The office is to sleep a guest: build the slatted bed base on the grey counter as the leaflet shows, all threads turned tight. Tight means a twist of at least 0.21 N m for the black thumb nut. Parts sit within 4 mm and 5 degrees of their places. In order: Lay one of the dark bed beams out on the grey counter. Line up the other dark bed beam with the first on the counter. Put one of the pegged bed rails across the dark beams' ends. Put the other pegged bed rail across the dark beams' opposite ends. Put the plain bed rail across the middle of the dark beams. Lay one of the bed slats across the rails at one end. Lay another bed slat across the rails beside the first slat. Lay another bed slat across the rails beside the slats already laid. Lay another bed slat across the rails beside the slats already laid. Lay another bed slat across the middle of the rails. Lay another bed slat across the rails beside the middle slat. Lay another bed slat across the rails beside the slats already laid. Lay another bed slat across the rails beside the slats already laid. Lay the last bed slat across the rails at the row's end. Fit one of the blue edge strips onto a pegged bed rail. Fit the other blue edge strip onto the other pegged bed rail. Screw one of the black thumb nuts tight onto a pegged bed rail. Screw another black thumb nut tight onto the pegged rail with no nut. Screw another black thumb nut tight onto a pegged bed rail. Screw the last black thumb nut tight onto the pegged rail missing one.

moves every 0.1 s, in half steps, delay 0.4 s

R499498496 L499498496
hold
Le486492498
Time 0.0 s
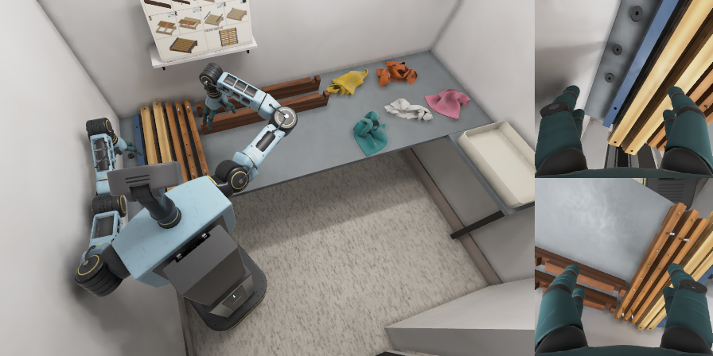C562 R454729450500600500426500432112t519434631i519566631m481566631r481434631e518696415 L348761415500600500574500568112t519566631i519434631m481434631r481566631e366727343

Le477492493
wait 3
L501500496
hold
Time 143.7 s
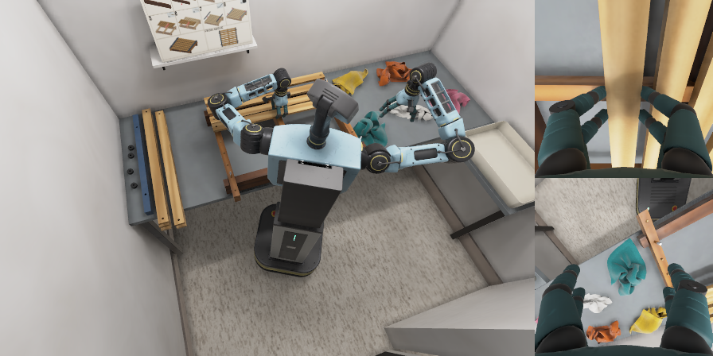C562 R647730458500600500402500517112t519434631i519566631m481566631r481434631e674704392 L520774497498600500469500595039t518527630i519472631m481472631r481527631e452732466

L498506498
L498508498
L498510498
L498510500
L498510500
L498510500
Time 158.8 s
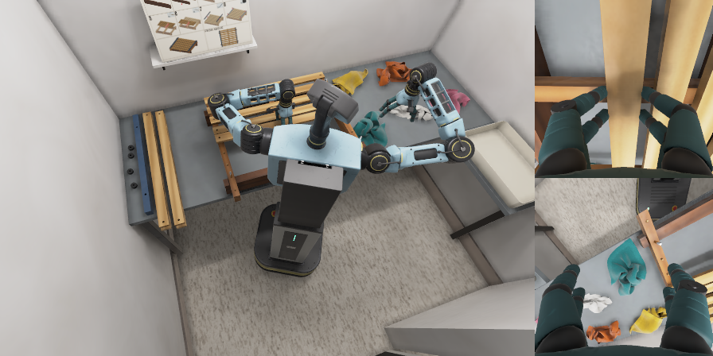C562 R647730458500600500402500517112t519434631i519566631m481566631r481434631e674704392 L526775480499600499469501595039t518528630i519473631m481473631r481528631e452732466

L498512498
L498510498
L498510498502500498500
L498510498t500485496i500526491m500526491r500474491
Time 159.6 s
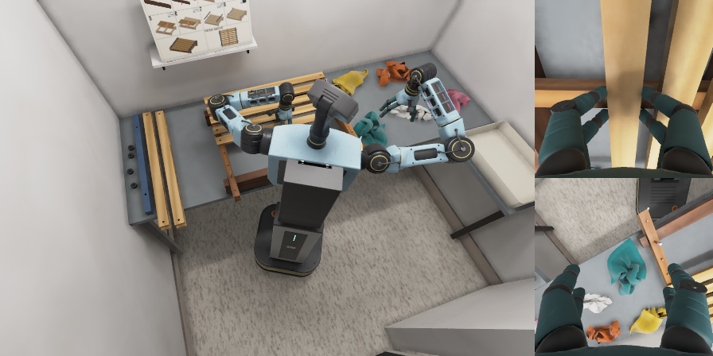C562 R647730458500600500402500517112t519434631i519566631m481566631r481434631e674704392 L526779480499600499469500595039t518528630i519473631m481473631r481528631e452733466

Lt500506500i500493500m500493500r500506500
L498502498t500504501i500492500m500493500r500507500
Li500492500m500493500r500507500
hold
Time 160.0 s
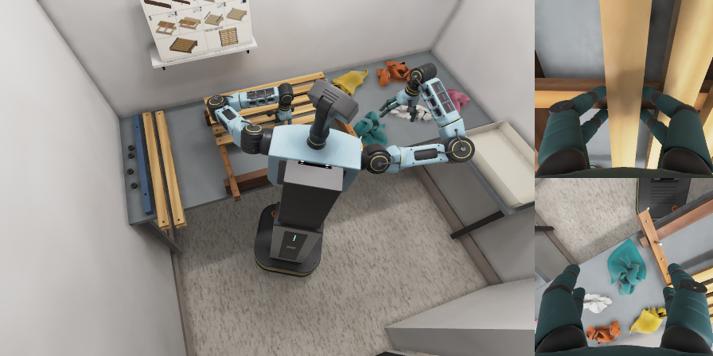C562 R647730458500600500402500517112t519434631i519566631m481566631r481434631e674704392 L526779480501600500469500595044t518531630i519471631m481470631r481530631e451734465

Li500499500m500499500r500501500
Li500502500m500502500r500499500
hold
Lr500498500
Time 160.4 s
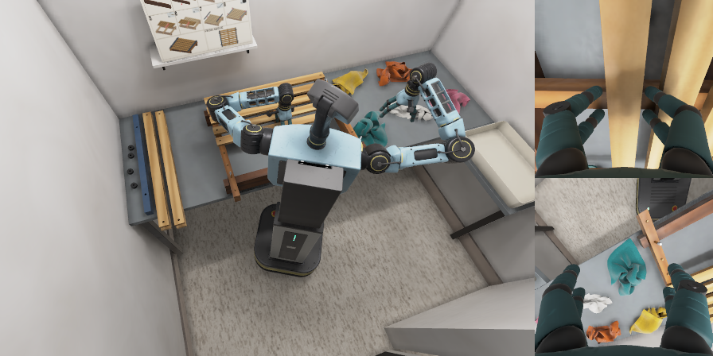C562 R647730458500600500402500517112t519434631i519566631m481566631r481434631e674704392 L526779480501600500469500595055t518535631i519464631m481464631r481535631e451734465

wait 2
L498478498i500501500
L496456499500498500500
L482434501500492500500
L464428499500484500500
L429436500500472500500
L397446503500460500500t500499500i500501500m500501500r500499500
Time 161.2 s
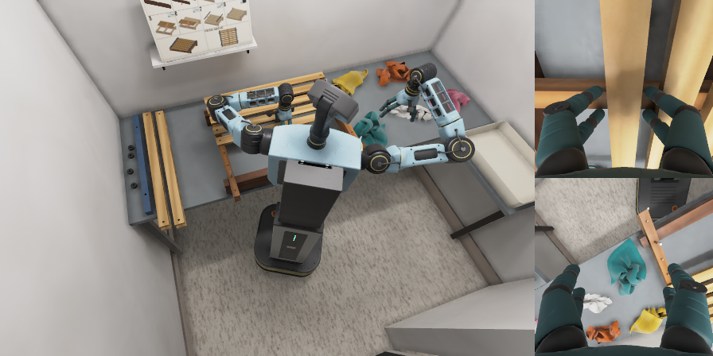C562 R647730458500600500402500517112t519434631i519566631m481566631r481434631e674704392 L526779480501600500469500595055t518535631i519464631m481464631r481535631e451733465

L371464502500452500500t500496500i500507500m500507500r500494500
L357478502498448500500t500499500i500501500m500501500r500499500
L350488499498448502500
L348494500498448502500
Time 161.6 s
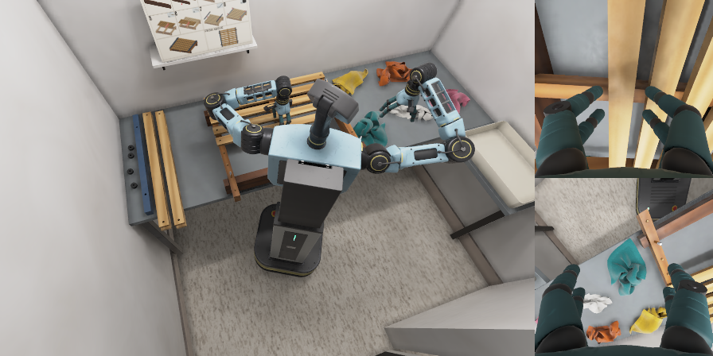C562 R648730458500600500402500517112t519434631i519566631m481566631r481434631e674704392 L521768481501600500462500592055t518535631i519465631m481464631r481535631e447729463

L348498496498448502500
L348502494500448502500
L347502492500450502500
L349502489500450502500e483452381
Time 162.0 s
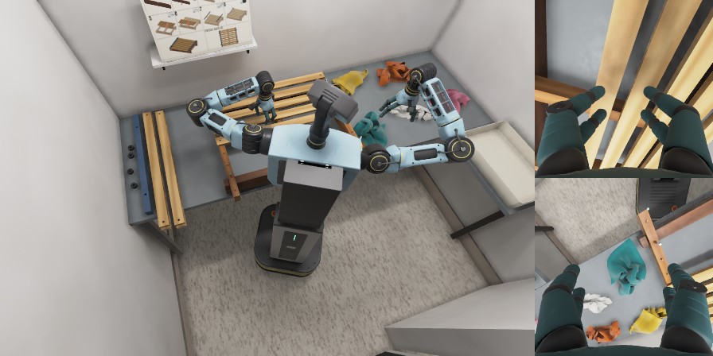C562 R647730458500600500402500517112t519434631i519566631m481566631r481434631e674704392 L500764481501600500438501579050t518534631i519467631m481467631r481533631e432723447

L348502486500450502500
L350504481500450502500
L351506479500450502500
L351512475500450502500
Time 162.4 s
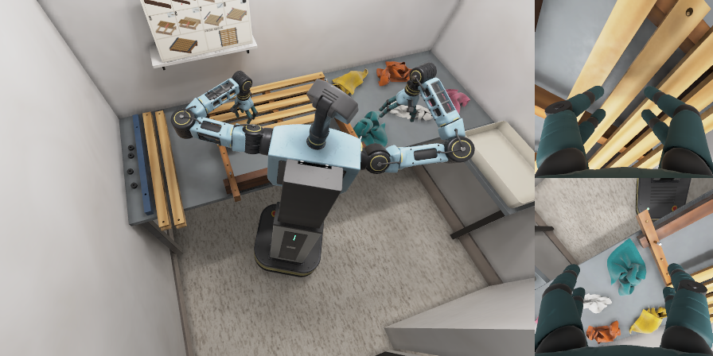C562 R647730458500600500402500517112t519434631i519566631m481566631r481434631e674704392 L478764481501600500420501560052t518534631i519466631m481466631r481534631e423713424

L356522470500450502500
L360534468500448502500
L374554464498448502500e508490460
L387568462498450502500e504500475
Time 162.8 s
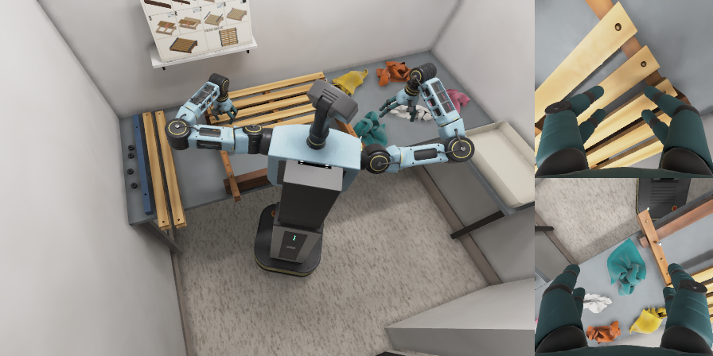C562 R647730458500600500402500517112t519434631i519566631m481566631r481434631e674704392 L454764479501600500407501536052t518534631i519466631m481466631r481534631e423706407

L414574462498458502500
L439566468500468502500
L465546479500480502500
hold
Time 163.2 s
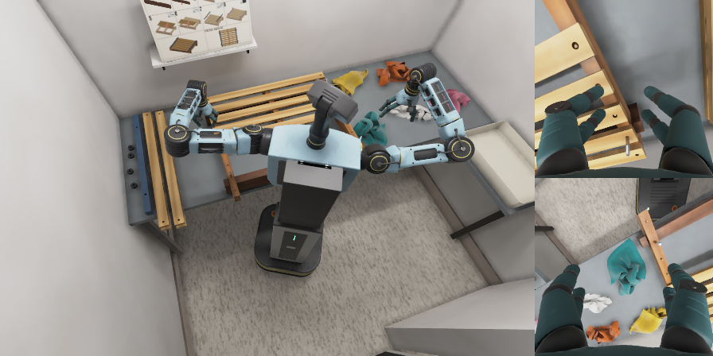C562 R647730458500600500402500517112t519434631i519566631m481566631r481434631e674704392 L428769474501600500400501505052t518534631i519466631m481466631r481534631e424703398

hold
hold
L502500498
hold
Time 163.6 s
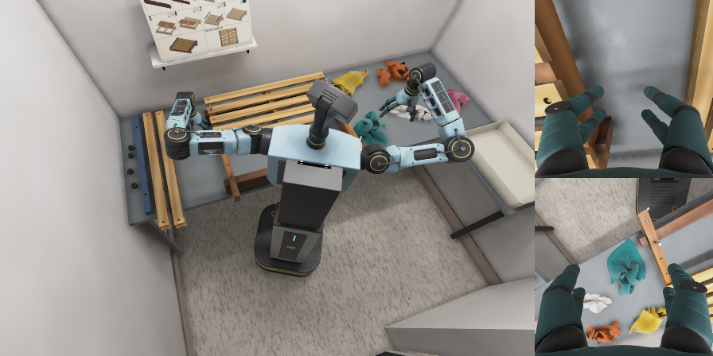C562 R647730458500600500402500517112t519434631i519566631m481566631r481434631e674704392 L416780469501600500401501484052t518534631i519466631m481466631r481534631e425703396

hold
hold
L504500499
hold
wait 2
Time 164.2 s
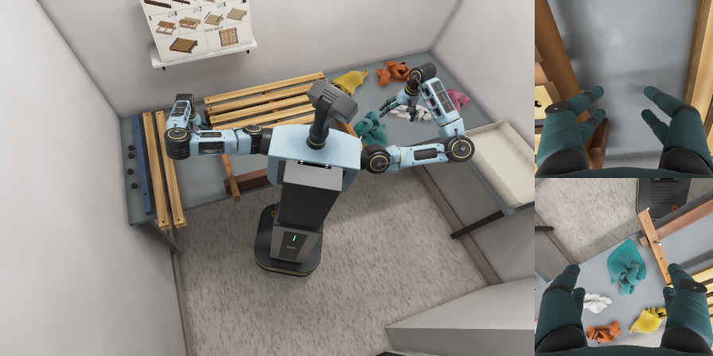C562 R647730458500600500402500517112t519434631i519566631m481566631r481434631e674704392 L416781468500600500402500483052t518534631i519466631m481466631r481534631e425703396

hold
B498501499
B490506497
B479512494
B468518490
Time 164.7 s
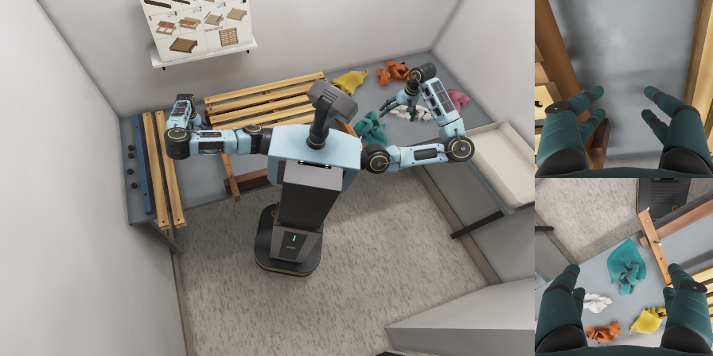C562 R647730458500600500402500517112t519434631i519566631m481566631r481434631e674704392 L416781468500600500402500483052t518534631i519466631m481466631r481534631e425703396

B460523487
B452528485
B446532484
B443534483
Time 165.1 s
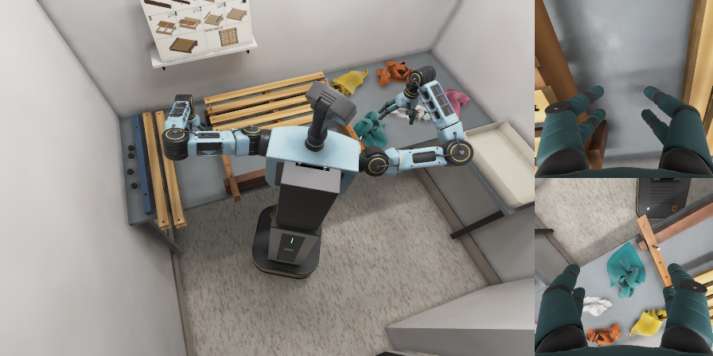C562 R645731453500600500402500519112t519434631i519566631m481566631r481434631e671704388 L414781466500600500401500484052t518534631i519466631m481466631r481534631e422703393

B442535482
B444534482
B447531483
B452528485
